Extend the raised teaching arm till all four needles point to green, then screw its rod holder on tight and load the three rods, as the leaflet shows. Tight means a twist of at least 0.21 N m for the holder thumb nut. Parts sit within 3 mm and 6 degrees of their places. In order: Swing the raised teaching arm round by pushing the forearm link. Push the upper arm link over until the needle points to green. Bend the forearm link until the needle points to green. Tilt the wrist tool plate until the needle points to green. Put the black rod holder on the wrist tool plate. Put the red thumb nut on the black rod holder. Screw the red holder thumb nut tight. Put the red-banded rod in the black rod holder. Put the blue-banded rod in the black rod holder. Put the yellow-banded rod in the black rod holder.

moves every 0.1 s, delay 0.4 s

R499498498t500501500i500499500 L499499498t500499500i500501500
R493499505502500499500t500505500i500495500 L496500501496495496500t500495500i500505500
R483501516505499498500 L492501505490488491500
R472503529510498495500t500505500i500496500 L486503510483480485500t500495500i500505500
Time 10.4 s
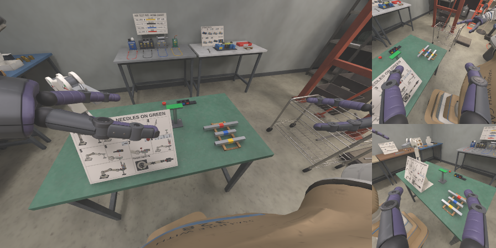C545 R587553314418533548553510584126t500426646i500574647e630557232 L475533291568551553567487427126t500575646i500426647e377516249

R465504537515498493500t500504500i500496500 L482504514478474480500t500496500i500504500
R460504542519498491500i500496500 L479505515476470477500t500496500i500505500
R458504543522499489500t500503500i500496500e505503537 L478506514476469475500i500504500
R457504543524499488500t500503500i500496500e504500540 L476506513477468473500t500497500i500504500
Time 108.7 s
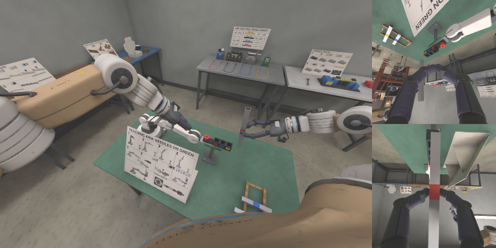C545 R564603342425556535457500410013t500486645i500515646e635549265 L502590337555580522460502591000t500508646i500499645e428535279

R488503503
hold
hold
hold
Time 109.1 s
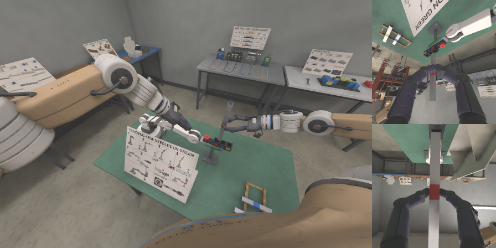C545 R545604353418543539457500410013t500486645i500515646e631543284 L502591337555580522460503591000t500508646i500499645e429535279

hold
hold
R501500498499500501500
R502501498498499501500
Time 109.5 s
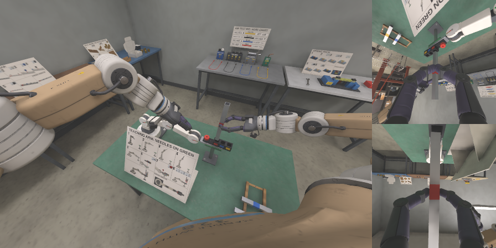C545 R543605354418542539457501410013t500486645i500515646e629543288 L502590337555580522460502591000t500508646i500499645e428535279

R501502498
R500502499
R500502499
R499503498
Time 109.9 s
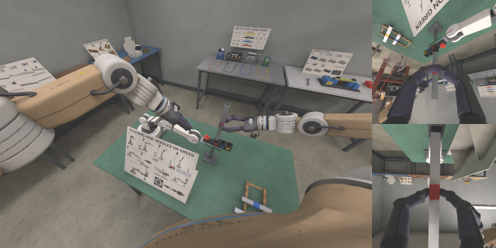C545 R544606354418542539457499410013t500486645i500515646e629543288 L502591337555580522460503591000t500508646i500499645e429535279

R499504498
R499504498
R500503498e497502504
R500503498e497503503
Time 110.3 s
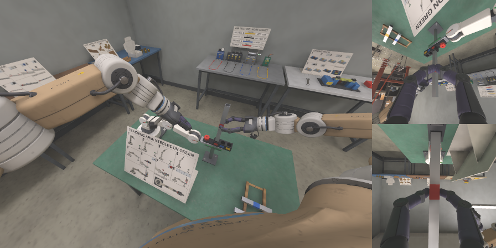C545 R544608354418542538458498409013t500486645i500515646e629543290 L502591337555580522460502591000t500508646i500499645e429535279

R500504498e497503504
R499504499e496502505
R499504499e496502505
R499504498e496503504
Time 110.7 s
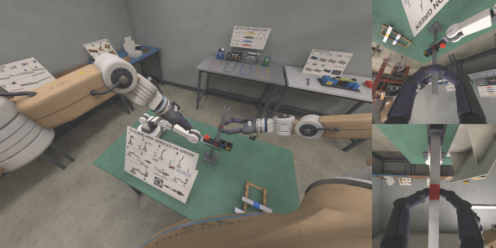C545 R544610354418542538458498409013t500486645i500515646e628542291 L502590337555580522460502591000t500508646i500499645e429535279

R500504498
R500503498
R499503498
R499504498
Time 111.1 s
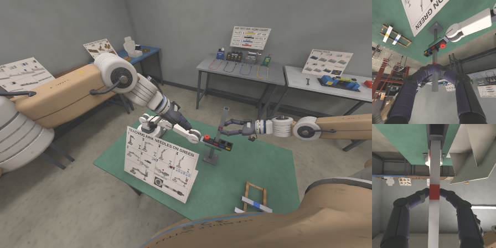C545 R544612354418542538458498409013t500486645i500515646e627544292 L502590337555580522460502591000t500508646i500499645e429535279

hold
hold
hold
Rt500515494i500477489
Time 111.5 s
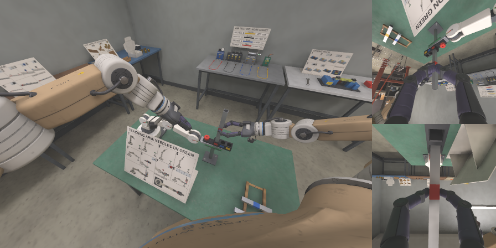C545 R544615354418542538458498409013t500486645i500515646e626545293 L502590337555580522460503591000t500508646i500499645e429535279

Rt500501500i500499500
Rt500498500i500502500
Rt500496500i500504500
R501499498t500490500i500509500
R503497497t500489500i500510499
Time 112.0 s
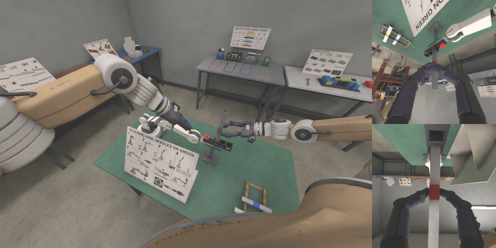C545 R544615354418542538458499409014t500485645i500515646e626545294 L502590337555580522460502591000t500508646i500499645e429535279

R509493493t500493500i500507500
R517489489i500503500
R528491484
R535498480
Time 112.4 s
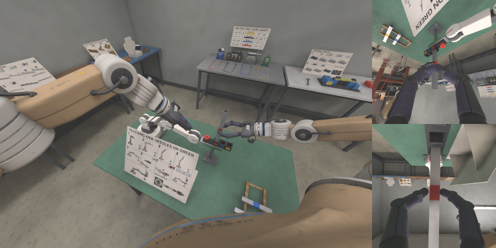C545 R545615354418542538457498410027t500478646i500522647e626545294 L502590337555580522460503591000t500508646i500499645e429535279

R538513476t500500501
R538527474499500498500
R535532475495500490500e501495497 Le504499499
R532534475492500482500
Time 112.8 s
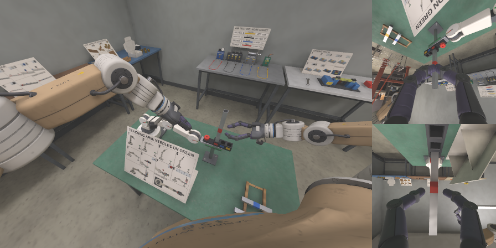C545 R554613349418542538457499410037t500473645i500527647e631543286 L502590337555580522460503591000t500508646i500499645e429535279

R526531475490500478500
R521529475489500476500
R516526476489500475500
R513526475489499475500
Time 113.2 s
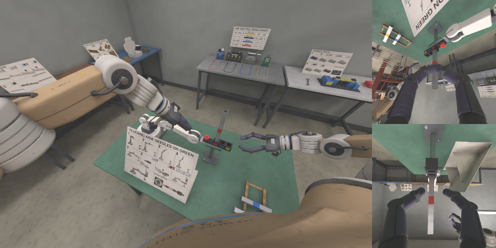C545 R570626339423552536457498410037t500473646i500527647e633542279 L502591337555580522460503592000t500508646i500499645e428536279

R509524475489499476500
R506523474488500475500
R503523472488500474500
R501523472489499475500
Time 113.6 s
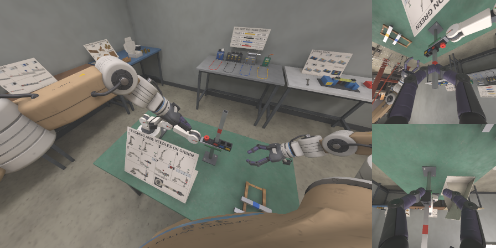C545 R580640328446580526456499410037t500473646i500527647e634539277 L502591337555580522460503591000t500508646i500499645e428536279

R499524471489499475500e476527542
R497524469489500475500e466533548
R495525467489500475500
R494525467489500475500
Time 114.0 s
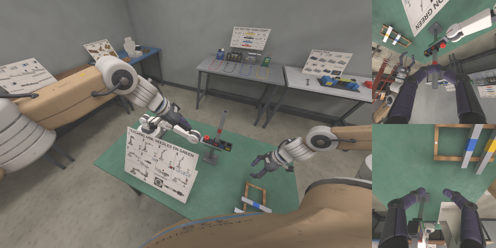C545 R584651317478597510457499410037t500473646i500527647e631542284 L502591337555580522460503591000t500508646i500499645e429536279

R494526466490500477500
R494525467492499481500e439539528
R495520472494499486500
R497513480497500491500
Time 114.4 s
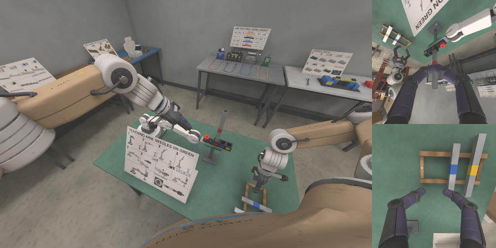C545 R584662303513599494457500410037t500473646i500527647e618554303 L502591337555580522460502591000t500508646i500499645e429535279

R499507488
R499502495499500498500
hold
R498498499500500500500
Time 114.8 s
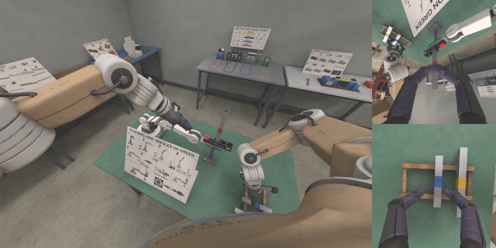C545 R584672290536592483458500409037t500473646i500527647e596570314 L502591337555580522460503591000t500508646i500499645e429535279

hold
hold
R505510497t500502500i500499500
R510520496t500506498i500493498
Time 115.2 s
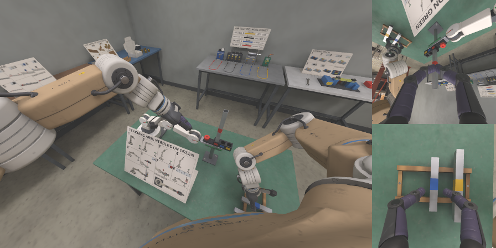C545 R583673289539590482458500409037t500473646i500527647e591573315 L503591337555580522460502592000t500508646i500499645e429535279

R510521495t500501500i500499500
R506515496i500499500
R503507497
hold
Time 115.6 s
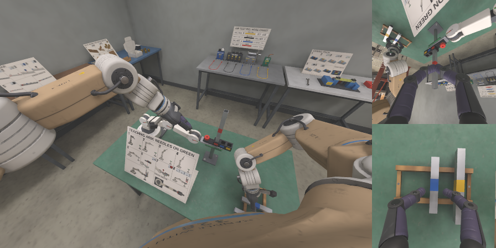C545 R585676288539590482458500409036t500474646i500526647e592574314 L502591337555580522460503591000t500508646i500499645e429535279

hold
hold
Rt500506500i500496501
R498499498
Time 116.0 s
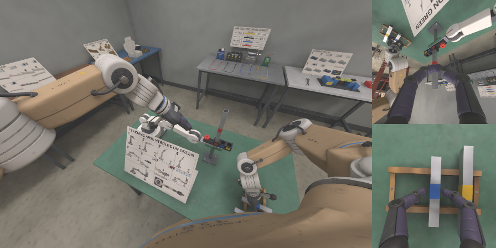C545 R587682287539590482458500409033t500475646i500524646e592577312 L502591337555580522460502591000t500508646i500499645e429535279

Rt500506500i500495500
Rt500506500i500494500
Rt500506500i500494500
R500498499t500506500i500495500
Rt500502499i500498499
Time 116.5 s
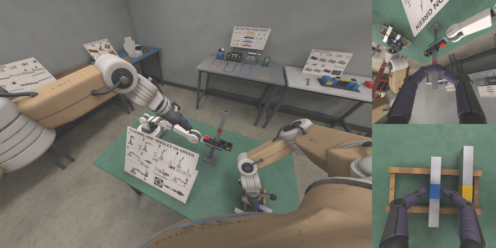C545 R587682287539591482458500409027t500479646i500522647e592578312 L502591337555580522460503591000t500508646i500499645e429535279

R500497499t500512495i500481492
R499488498t500523488i500466481
R499476499501500501500t500530482i500457472
R499463502502500503500t500529483i500459473
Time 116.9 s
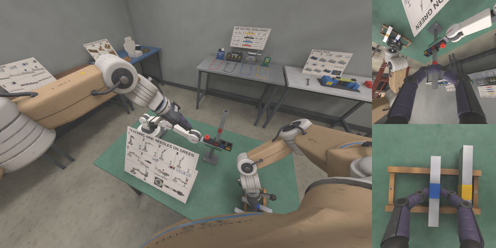C545 R587682287539591482458500409017t500484647i500518648e592578312 L502591337555580522460503591000t500508646i500499645e429535279

R500453506503500506500t500529483i500458473
R500449514506500513500t500528484
R500451521509500520500
R499454524511500524500
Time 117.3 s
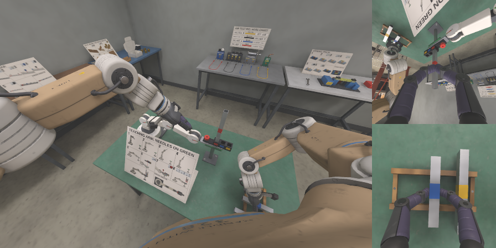C545 R587677287538591483458500409013t500486646i500516646e594575312 L502591337555580522460503591000t500508646i500499645e429535279

R499459525512500526500
R499463526512500526500
R498465526513500526500
R498468526513500526500e518477439
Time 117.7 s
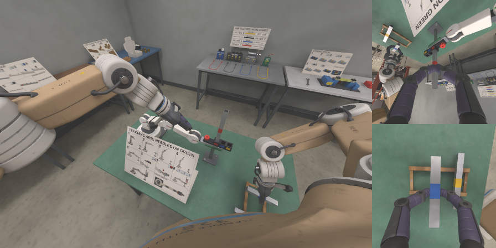C545 R587657293520598491458501409013t500487645i500516646e614557306 L503591337555580522460503592000t500508646i500499645e429535279

R499468528513500526500e510488448
R498469528513500526500
R496470527513500526500
R494470528513500526500
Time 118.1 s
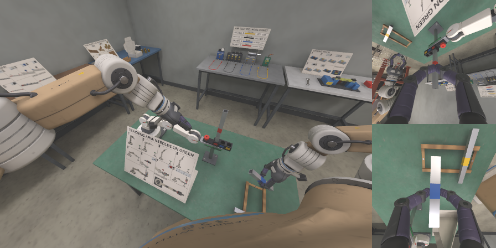C545 R585642305483598508457500410013t500487645i500516646e633538278 L502591337555580522460502592000t500508646i500499645e428535279

R490471531513500526500
R484472535513500526500
R476475538512500524500
R466483537509500518500
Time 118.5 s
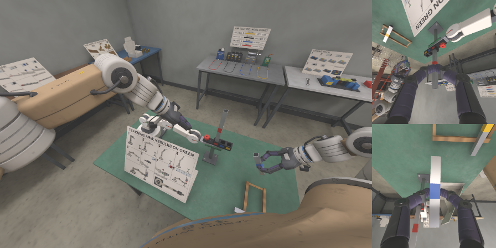C545 R583629318449582525457500410013t500487645i500516646e636534261 L502590337555580522460503592000t500508646i500499645e429535280

R457490536506501511500e491510548
R455497532503501505500e487504551
R456501526
R466504518
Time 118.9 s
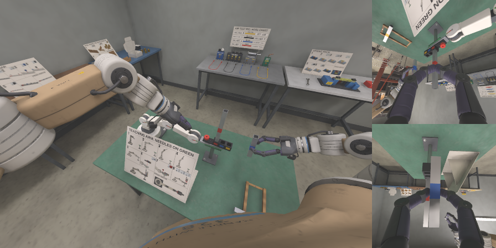C545 R575617333423553536457500410013t500487645i500516646e636540264 L502590337555580522460502591000t500508646i500499645e429535280

R477506510
R488503504
hold
R499499498
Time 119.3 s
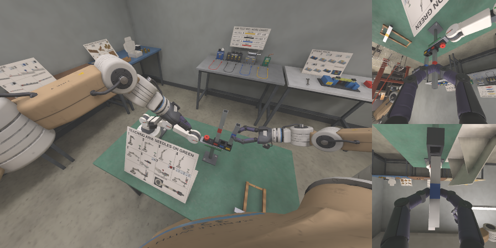C545 R557616347418543539457500410013t500487645i500516646e631543283 L502591337555580522460503591000t500508646i500499645e428535279

hold
hold
hold
R500499498
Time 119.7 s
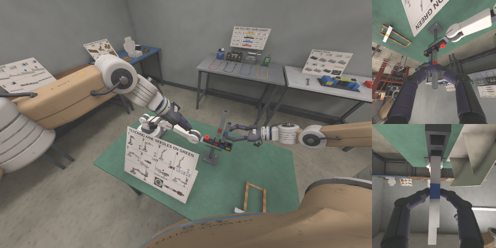C545 R551618351418543539457500410013t500487645i500516646e629544290 L502591337555580522460502591000t500508646i500499645e429535279

R502500498499499499500
R502501498
R501501499
R500502498
R499503498
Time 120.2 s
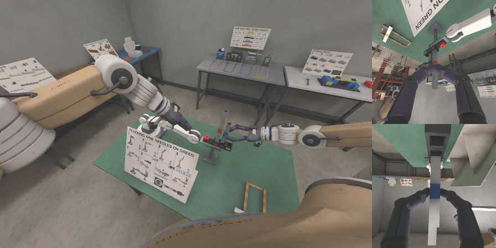C545 R551618351419543539457500410013t500487645i500516646e628545290 L502591337555580522460503591000t500508646i500499645e429535279

R499504498
R499504499
R499504498
R500503498e497505502
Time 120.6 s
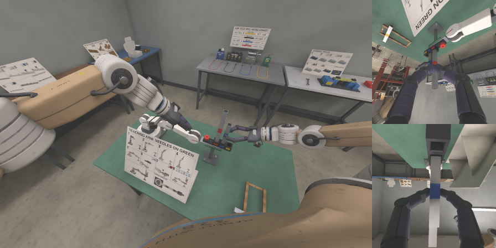C545 R552620350419544538457500410013t500487645i500516646e628545290 L502591337555580522460502591000t500508646i500499645e429535279

R500504498e498506502
R500504498e497506503
R499503499
R499504498
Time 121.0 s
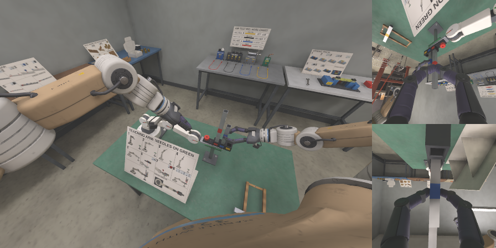C545 R552622351419544538457500410013t500487645i500516646e627546292 L502591337555580522460503591000t500508646i500499645e429535279

R499504498
R499504499
R499503499
R499503498
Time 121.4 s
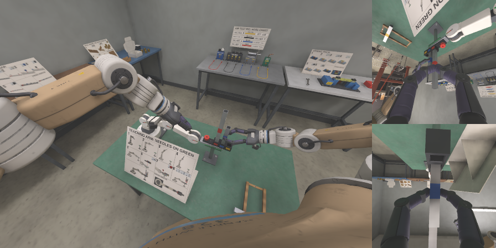C545 R552625351419544538457500410013t500487645i500516646e626547293 L502591337555580522460502591000t500508646i500499645e429535279

R500503498
hold
hold
hold
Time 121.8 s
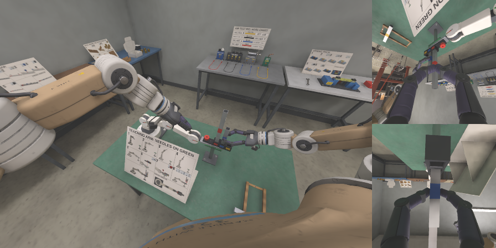C545 R552627351419544538457500410013t500487645i500516646e625549294 L502591337555580522460503591000t500508646i500499645e429535279

R499498499
hold
hold
hold
hold
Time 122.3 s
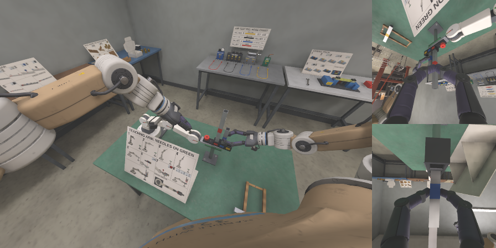C545 R552628351418544538457500410013t500487645i500516646e625549295 L502591337555580522460503591000t500508646i500499645e429535279

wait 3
R499499498t500520490i500468483
R500500498t500506498i500490497
Rt500499500i500501500
Rt500497500i500503500
R500499498t500494500i500505500
R502497497t500488500i500510500
R510492493i500508500
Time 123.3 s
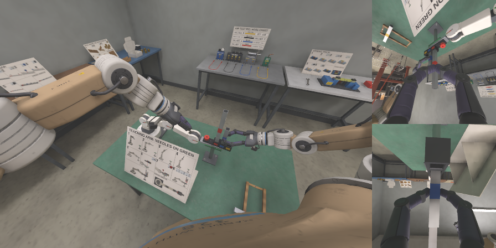C545 R552628351419544538457500410014t500486645i500516646e625549295 L502591337555580522460502591000t500508646i500499645e429535279

R518489488t500494500i500504500
R529490483499499497500
R537495478497499493500
R539509474494500486500
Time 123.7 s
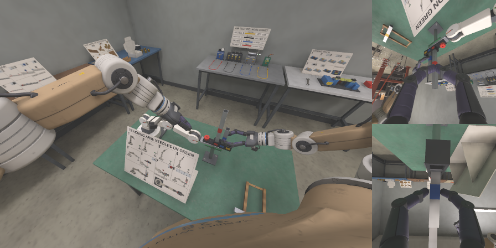C545 R552628350419544538457500410026t500479646i500522647e625549294 L502591337555580522460503591000t500508646i500499645e429535279

R536522471491500481500
R530527470489500477500
R524528468488500475500
R515527467488499475500
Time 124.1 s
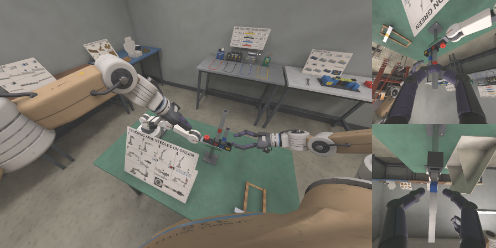C545 R562625345420547537458500409037t500473646i500526647e631543285 L502591337555580522460503592000t500508646i500499645e429535279

R509526465488499475500
R504524464488500474500
R500523463488500474500
R497522462488499474500
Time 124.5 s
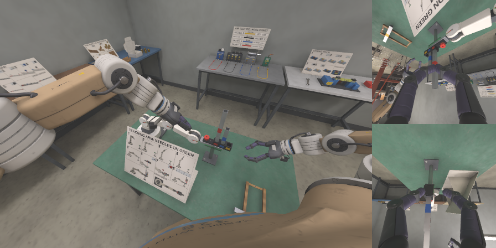C545 R578637332440575528457500410036t500473646i500526647e633539278 L502591337555580522460503591000t500508646i500499645e428535279

R495522462488499475500
R492523460488500474500e462535556
R490524459489500474500e445542562
R489525457489499474500e428549559
